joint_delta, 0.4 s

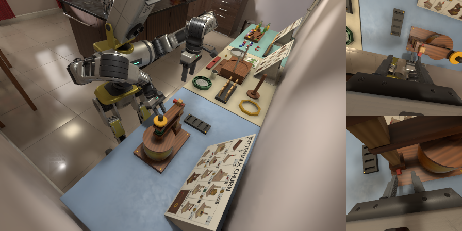R joints 122 -4 -119 132 -119 68 132, 328 31 903, 59 13 -79, 22 -98 0, 36. L joints 134 36 -99 102 -52 101 79, 361 134 1141, 1 1 -100, 23 -97 0, 60. Torso joints 358. Base. Camera 749 -394 1581, -42 52 -74, 68 72 12

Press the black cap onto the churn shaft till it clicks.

R419413480473403603589495 B500500500
